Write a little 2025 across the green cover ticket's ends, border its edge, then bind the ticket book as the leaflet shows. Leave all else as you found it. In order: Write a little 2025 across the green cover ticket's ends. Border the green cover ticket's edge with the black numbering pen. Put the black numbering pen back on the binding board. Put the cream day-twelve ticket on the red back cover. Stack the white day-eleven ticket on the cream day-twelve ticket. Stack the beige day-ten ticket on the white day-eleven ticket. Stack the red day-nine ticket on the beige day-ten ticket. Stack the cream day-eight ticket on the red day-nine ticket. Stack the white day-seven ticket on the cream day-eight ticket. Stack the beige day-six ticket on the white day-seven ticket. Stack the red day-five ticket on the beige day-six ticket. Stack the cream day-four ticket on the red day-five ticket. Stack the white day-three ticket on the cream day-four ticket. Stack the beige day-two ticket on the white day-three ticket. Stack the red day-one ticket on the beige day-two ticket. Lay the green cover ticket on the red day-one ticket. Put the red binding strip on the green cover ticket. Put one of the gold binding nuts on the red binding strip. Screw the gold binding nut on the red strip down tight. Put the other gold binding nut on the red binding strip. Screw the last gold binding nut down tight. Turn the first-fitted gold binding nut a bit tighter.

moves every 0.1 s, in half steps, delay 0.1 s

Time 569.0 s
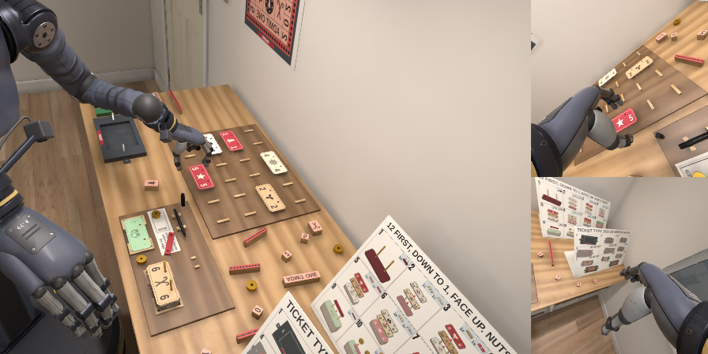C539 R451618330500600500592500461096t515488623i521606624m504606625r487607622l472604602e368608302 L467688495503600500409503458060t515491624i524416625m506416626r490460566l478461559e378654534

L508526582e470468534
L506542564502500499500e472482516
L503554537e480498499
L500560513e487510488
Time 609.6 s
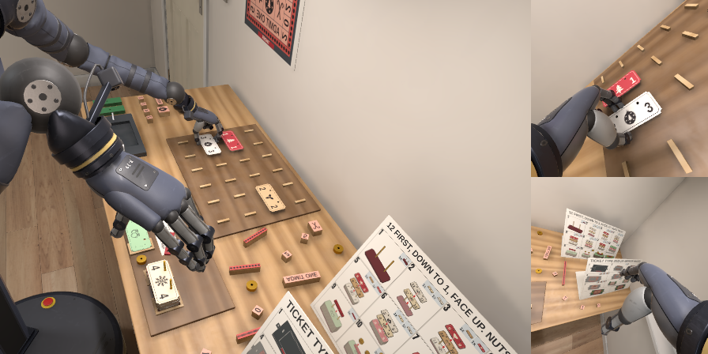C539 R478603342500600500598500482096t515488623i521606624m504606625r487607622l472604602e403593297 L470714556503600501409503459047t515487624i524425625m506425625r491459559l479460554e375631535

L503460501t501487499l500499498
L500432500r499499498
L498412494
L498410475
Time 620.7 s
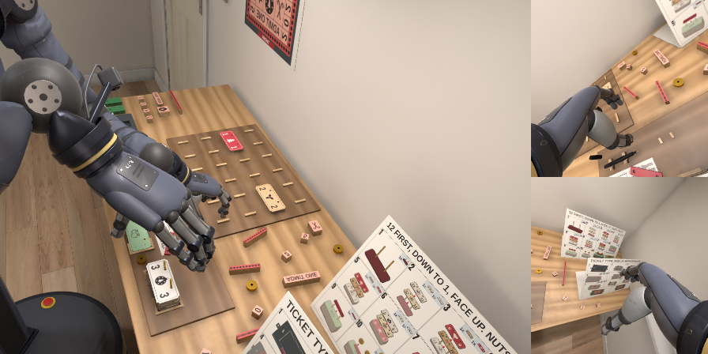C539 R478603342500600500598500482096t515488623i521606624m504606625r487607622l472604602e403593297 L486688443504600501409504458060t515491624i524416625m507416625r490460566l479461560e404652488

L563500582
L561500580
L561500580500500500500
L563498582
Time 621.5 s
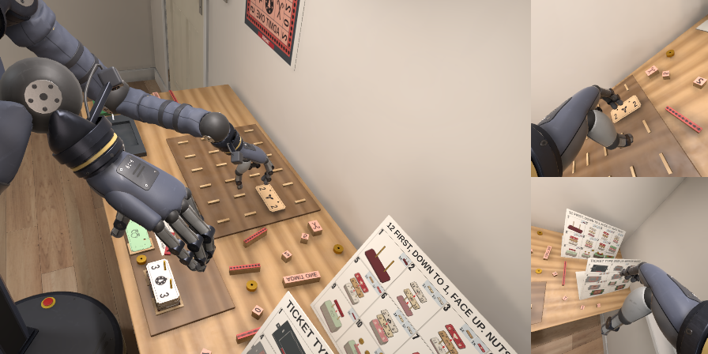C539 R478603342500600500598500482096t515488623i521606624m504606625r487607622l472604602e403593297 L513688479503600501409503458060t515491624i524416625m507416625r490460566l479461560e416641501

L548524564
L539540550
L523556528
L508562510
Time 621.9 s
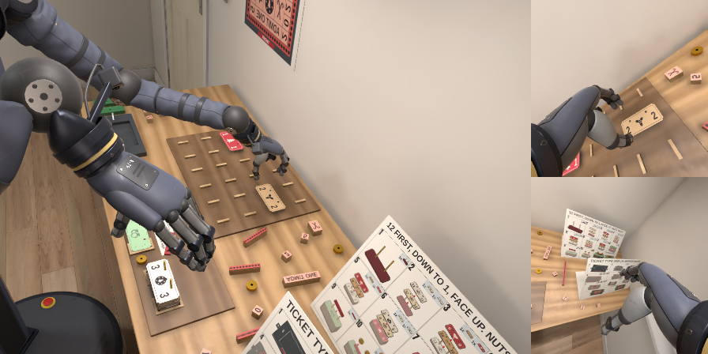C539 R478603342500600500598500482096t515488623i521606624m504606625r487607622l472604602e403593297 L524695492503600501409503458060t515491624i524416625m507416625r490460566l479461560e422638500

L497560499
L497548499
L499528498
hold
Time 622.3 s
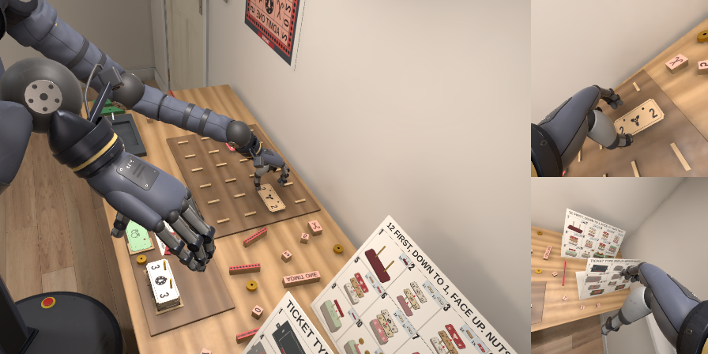C539 R478603342500600500598500482096t515488623i521606624m504606625r487607622l472604602e403593297 L524706492503600501409503458060t515491624i524416625m507416625r490460566l479461560e423639496

hold
hold
hold
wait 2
L497516503
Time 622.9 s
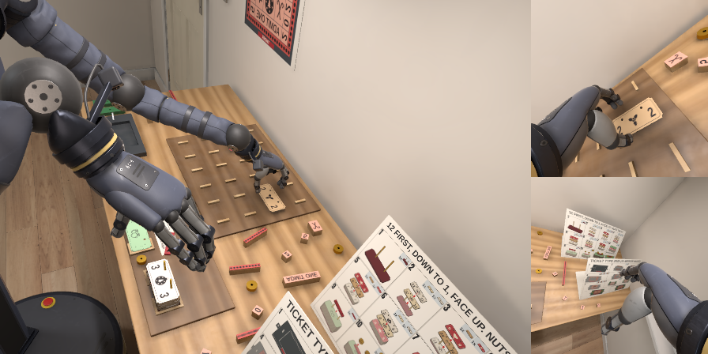C539 R478603342500600500598500482096t515488623i521606624m504606625r487607622l472604602e403593297 L524707492503600501409503458060t515491624i524416625m507416625r490460566l479461560e423639496

L496530506
L497534503
L500528500
L499516498
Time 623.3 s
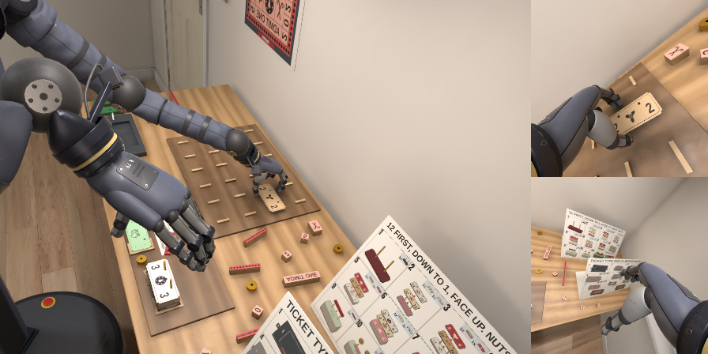C539 R478603342500600500598500482096t515488623i521606624m504606625r487607622l472604602e403593297 L523713493503600501409503458060t515491624i524416625m507416625r490460566l479461560e424639494

hold
L498502501
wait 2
L500502500
Lt500492500i500509500m500508500
Lt500488500i500512500m500512500
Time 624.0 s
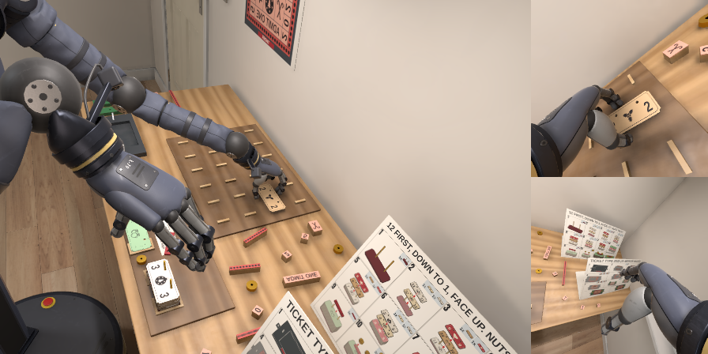C539 R478603342500600500598500482096t515488623i521606624m504606625r487607622l472604602e403593297 L523714493503600501409503458060t515490624i524416625m507416625r490460566l479461560e424639493

Li500512500m500512500
Lt500501500i499500500m499500500
Lt500496499i499501499m500500499
Lt501490499i499503499m500502499r500500498l501499498
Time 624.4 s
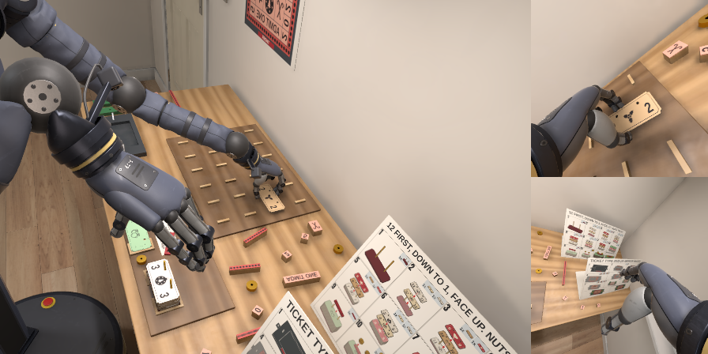C539 R478603342500600500598500482096t515488623i521606624m504606625r487607622l472604602e403593297 L523714493503600501409503458049t515487625i524423626m506423626r490460566l479461560e424639493

Lt501487499i500505500m500505499r500500497
Li500505500l501499497
Lt501487499i500507500m500506499r500500497
Li499507499r500500497l500500498
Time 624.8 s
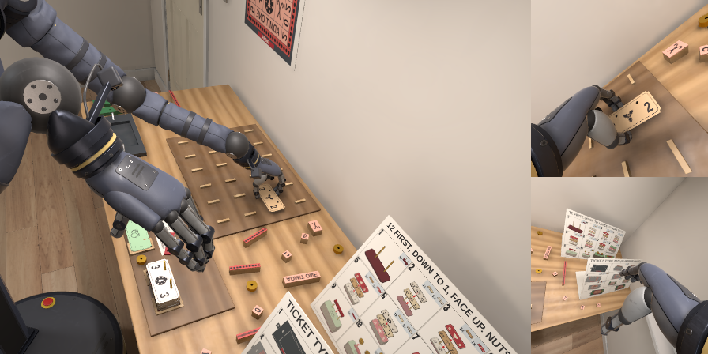C539 R478603342500600500598500482096t515488623i521606624m504606625r487607622l472604602e403593297 L523714493503600501409503458048t515486625i524423626m506423625r490460563l479460557e424639493

Lr500500497l500500498
Lr500500497l500500498
hold
L500490500t500487498r500499497l500499498
L500472500
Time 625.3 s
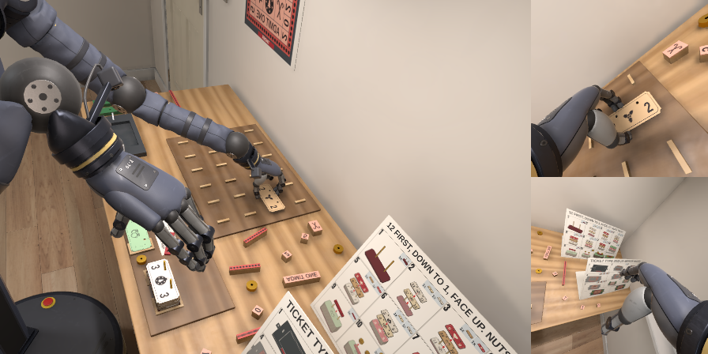C539 R478603342500600500598500482096t515488623i521606624m504606625r487607622l472604602e403593297 L523713493503600501409503458047t515486625i523424626m507423625r490460559l479460554e424639494

L501444502
L501418502r499499499l500499498
L492408488e487494536
L476414468501500502500
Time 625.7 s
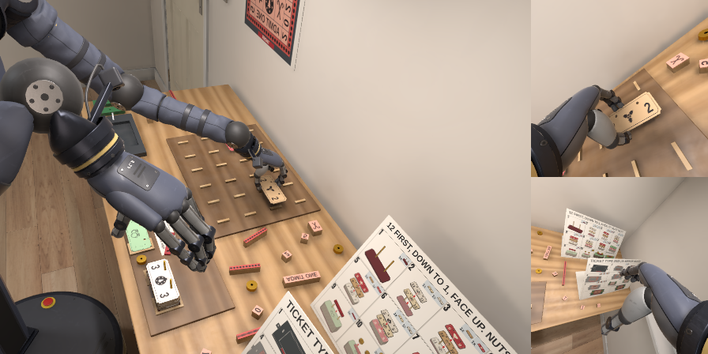C539 R478603342500600500598500482096t515488623i521606624m504606625r487607622l472604602e403593297 L523700493504600501409504458047t514486624i523424626m507423625r490459557l478459552e420639500

L460436448t501487499r500499499
L445466430
L439488418
L436498415
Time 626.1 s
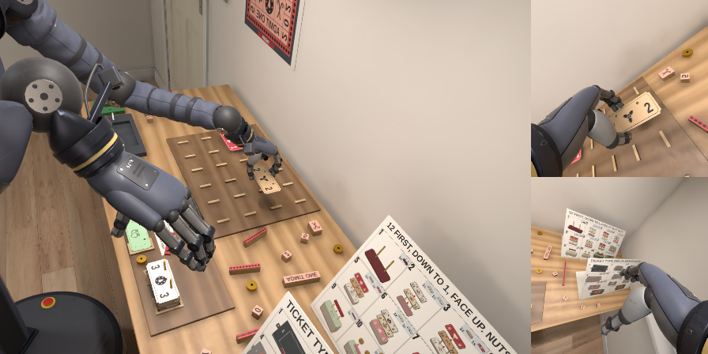C539 R478603342500600500598500482096t515488623i521606624m504606625r487607622l472604602e403593297 L514688480503600501409503458047t514486625i523424626m507423625r490458556l478458551e414643501

L436502415
L436502415e474524475
L436502415e477522472
L436502415e477522466
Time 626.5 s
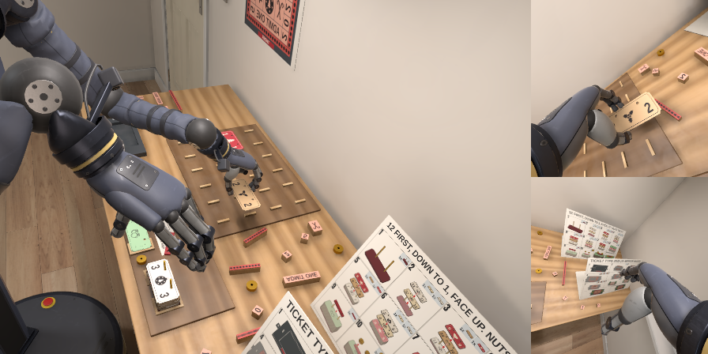C539 R478603342500600500598500482096t515488623i521606624m504606625r487607622l472604602e403593297 L500688462503600501409504458047t514486625i523424626m507423625r490458556l478458551e408649495

L436500417
L436500417
L436500417
L436500417e482514455
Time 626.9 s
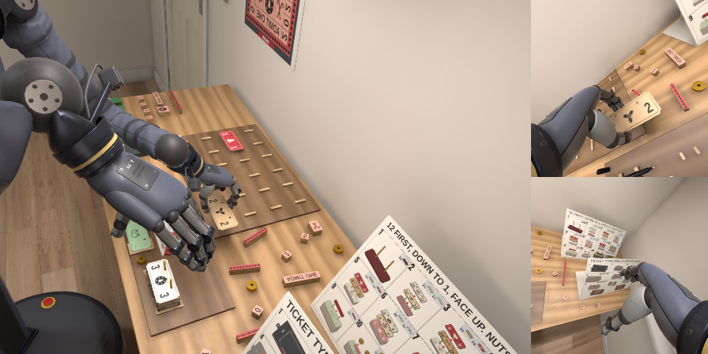C539 R478603342500600500598500482096t515488623i521606624m504606625r487607622l472604602e403593297 L486688443503600501409503458047t514486625i523424626m507423625r490458556l478458551e402653486

L438500416e499504468
L436500417e501504466
L436500417e490508453
L436502417e482510443
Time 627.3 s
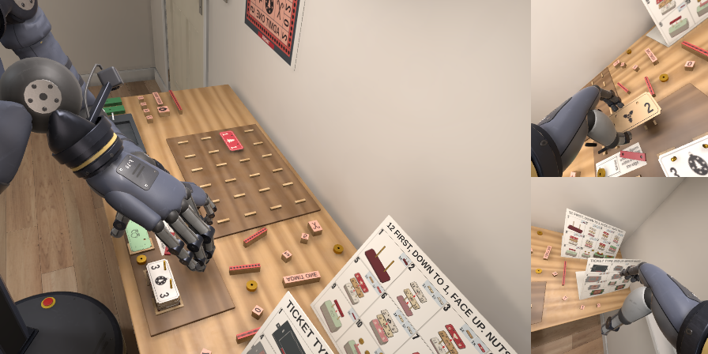C539 R478603342500600500598500482096t515488623i521606624m504606625r487607622l472604602e403593297 L472688425503600501409503458047t514486625i523424626m507423625r490458556l478458551e400655477

L440508422e480508443
L447518430
L462530452
L482540479
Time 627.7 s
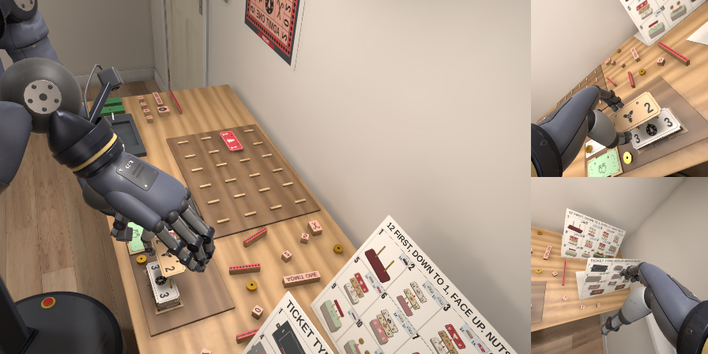C539 R478603342500600500598500482096t515488623i521606624m504606625r487607622l472604602e403593297 L459691408503600502409503458047t514486625i523424626m507423625r490458556l478458551e396656467

L496536495
L500518500
hold
hold
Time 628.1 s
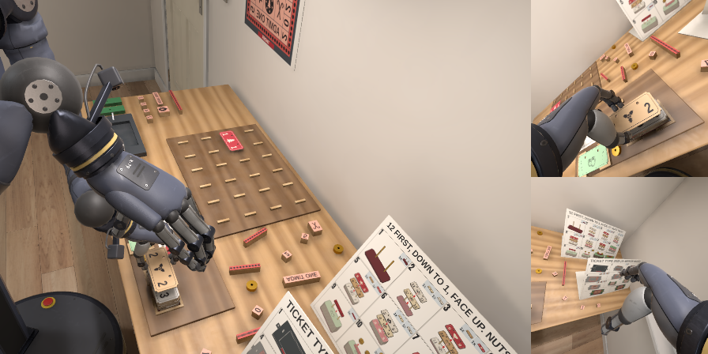C539 R478603342500600500598500482096t515488623i521606624m504606625r487607622l472604602e403593297 L458697407503600501409503458047t514486625i523424626m507423625r490458556l478458551e395657466

hold
hold
Lt502487498i500506499r500499499
hold
hold
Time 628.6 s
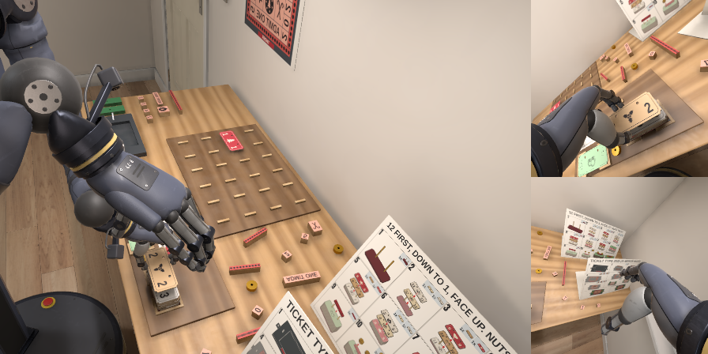C539 R478603342500600500598500482096t515488623i521606624m504606625r487607622l472604602e403593297 L458697407503600501409503458047t515486625i524423625m507423625r490458556l478458551e395657466

L503506501497500499500
L503514501496498499500
L501516502
L500512500
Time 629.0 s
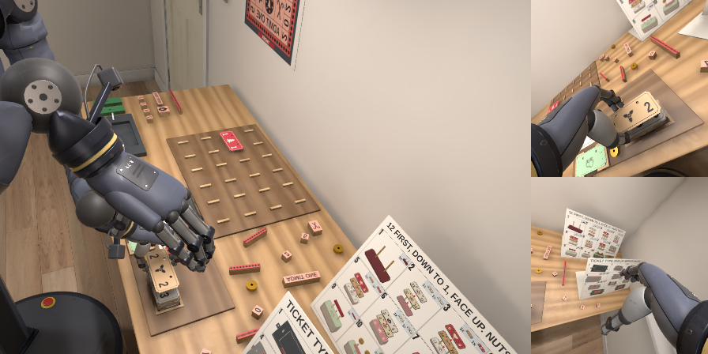C539 R478603342500600500598500482096t515488623i521606624m504606625r487607622l472604602e403593297 L458699407503600500410502457047t515486624i524423625m507423625r490457556l478458551e394657467

hold
L500502500
L500500500
hold
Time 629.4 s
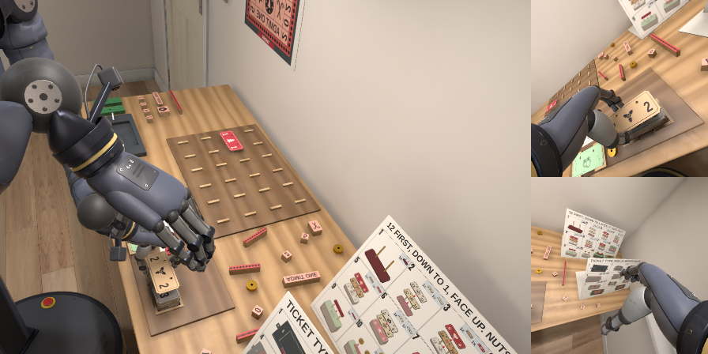C539 R478603342500600500598500482096t515488623i521606624m504606625r487607622l472604602e403593297 L459700407503600499410502457047t515486624i524423625m507423625r490457556l478458551e394657467

hold
L500488500
L503478503
L515480518
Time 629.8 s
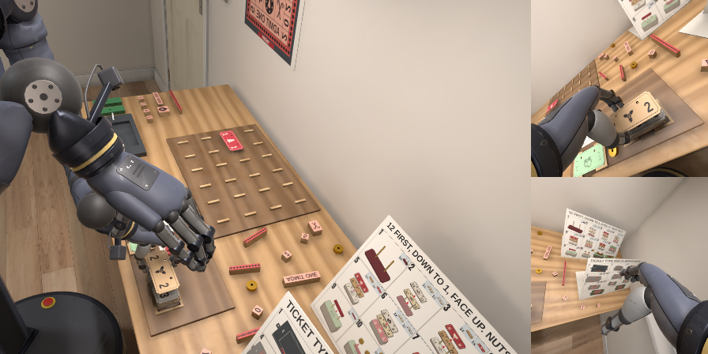C539 R478603342500600500598500482096t515488623i521606624m504606625r487607622l472604602e403593297 L459697407503600499410502457047t515486624i524423625m507423625r490457556l478458551e394657467

L525488534e515496529
L529492539
L526494537
L516496522
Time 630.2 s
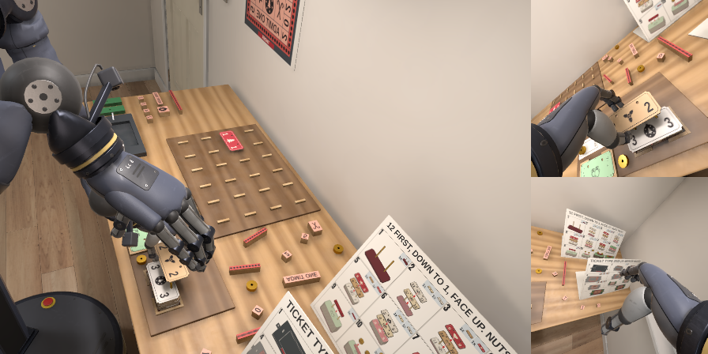C539 R478603342500600500598500482096t515488623i521606624m504606625r487607622l472604602e403593297 L464695415503600499410502457047t515486624i524423625m507423625r490457556l478458551e397656473

hold
hold
hold
hold
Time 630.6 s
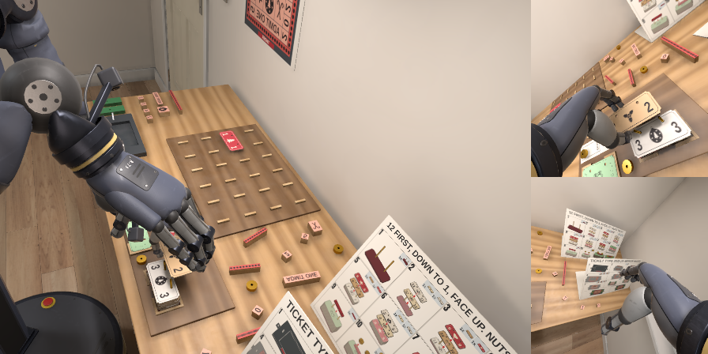C539 R478603342500600500598500482096t515488623i521606624m504606625r487607622l472604602e403593297 L465695415503600499410502457047t515486624i524423625m507423625r490457556l478458551e397656473

hold
hold
hold
L488502485
L475504471500502500500
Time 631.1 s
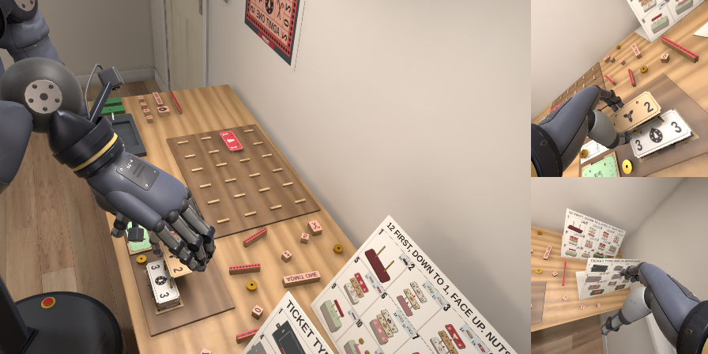C539 R478603342500600500598500482096t515488623i521606624m504606625r487607622l472604602e403593297 L465695415503600499410502457047t515486624i524423625m507423625r490457556l478458551e397656472

L469504462502502499500
L470506464t500488498m499506498
L481512477
L493518492
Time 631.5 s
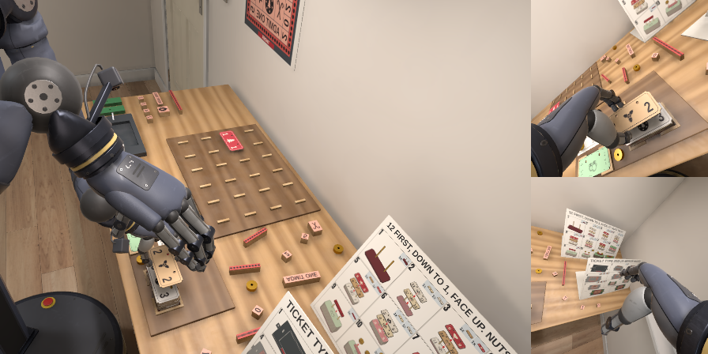C539 R478603342500600500598500482096t515488623i521606624m504606625r487607622l472604602e403593297 L459697407503600500409503458047t515486624i524423625m506424625r490457556l478458551e394657467

L497516499
L500512500
L500506500
hold
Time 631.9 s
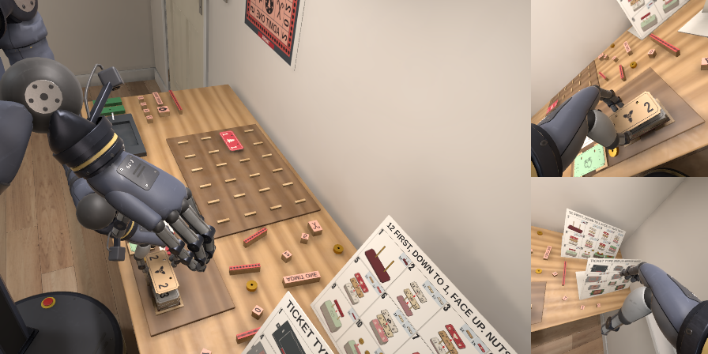C539 R478603342500600500598500482096t515488623i521606624m504606625r487607622l472604602e403593297 L458700407503600500409503458047t515486624i524424625m506424625r490457556l478458551e394657467

hold
hold
hold
L501512502
L501522502497502499500
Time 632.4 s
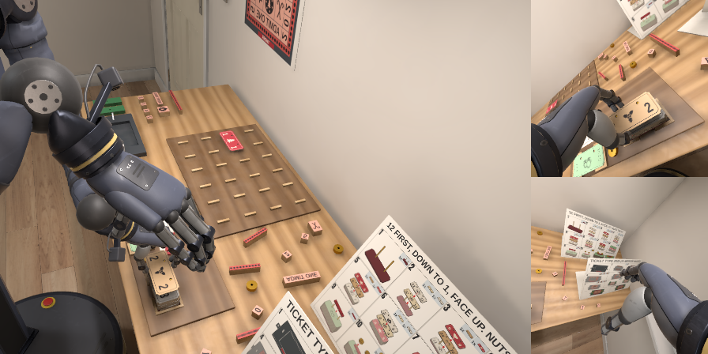C539 R478603342500600500598500482096t515488623i521606624m504606625r487607622l472604602e403593297 L458700407503600500409503458047t515486624i524424625m506424625r490457556l478458551e394657467

L500524500
L500522500497500499500e502500506
L500516500
L501508504
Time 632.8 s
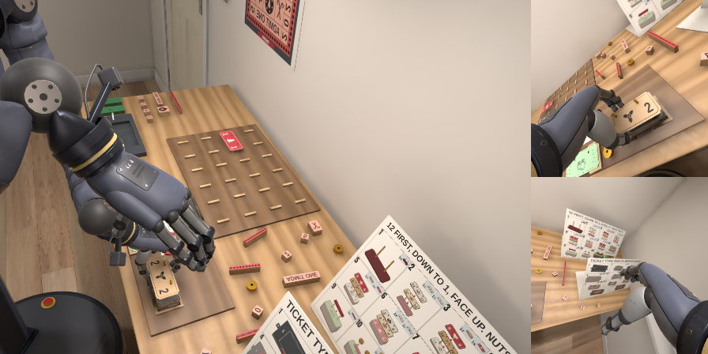C539 R478603342500600500598500482096t515488623i521606624m504606625r487607622l472604602e403593297 L458705407504600499409503458047t515486624i524424625m506424625r490457556l478458551e393657468

L499504503
L498502501
L499502498
hold
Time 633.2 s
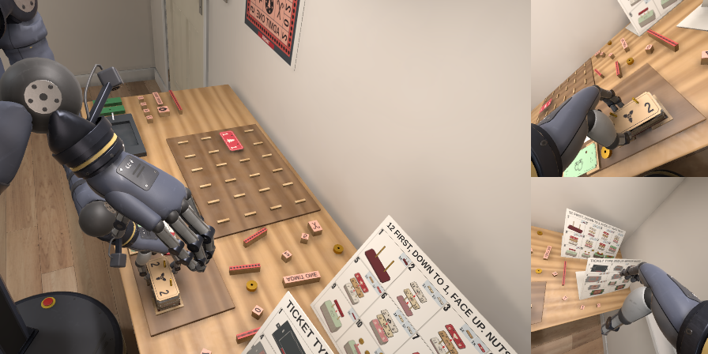C539 R478603342500600500598500482096t515488623i521606624m504606625r487607622l472604602e403593297 L458706407504600498409503458047t515486624i524424625m506424625r490457556l478458551e393657468

hold
L502498499
hold
L500500500
hold
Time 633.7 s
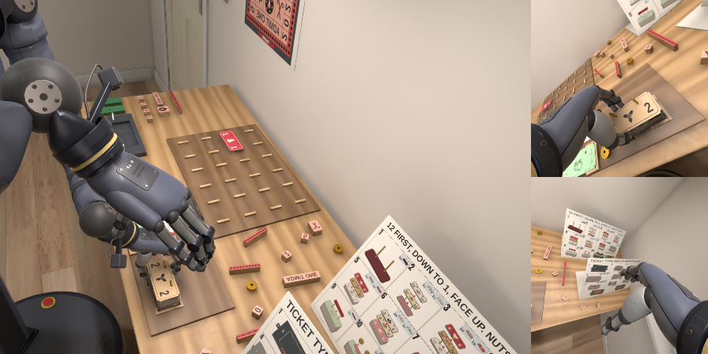C539 R478603342500600500598500482096t515488623i521606624m504606625r487607622l472604602e403593297 L459706407504600498409503458047t515486624i524424625m506424625r490457556l478458551e393657468

hold
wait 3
L499504503
L499506503t499487499m500505499
L500504500
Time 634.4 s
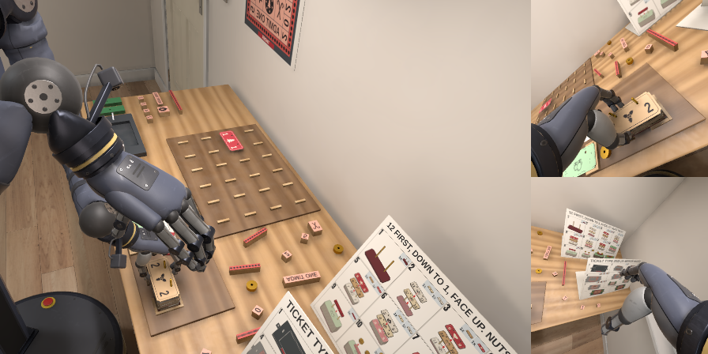C539 R478603342500600500598500482096t515488623i521606624m504606625r487607622l472604602e403593297 L458707407504600498409503458047t515486624i524424625m506424625r490457556l478458551e393657468

L500502500
hold
hold
Lt501492500i500504500m500504500
Lt500499500i500501500m500501500
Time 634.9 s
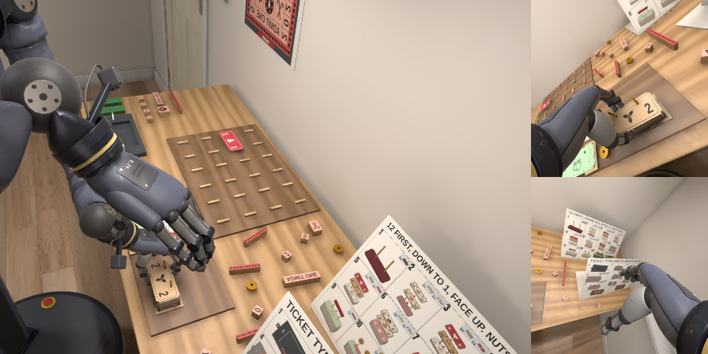C539 R478603342500600500598500482096t515488623i521606624m504606625r487607622l472604602e403593297 L458707407504600498409503458047t514486624i524424625m506423625r490457556l478458551e393657468

Lt500501500i500499500m500499500
Lt500502500i500497500m500497500
Lt500503500i500496500m500496500
Lt500505500i500494500m500495500r500501501l500501501
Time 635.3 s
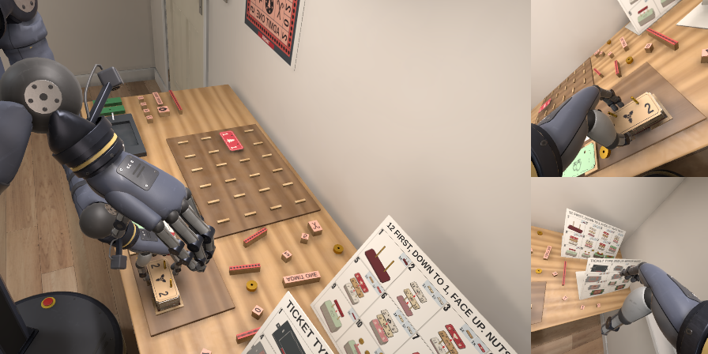C539 R478603342500600500598500482096t515488623i521606624m504606625r487607622l472604602e403593297 L458707407504600498409503458053t514489624i524421625m506421625r490457556l478458551e393657468

Lt501503500m500495500r500501502
Lt501501500r500501505l501502505
Lr500501504l501501504
Lr500501507l501502504
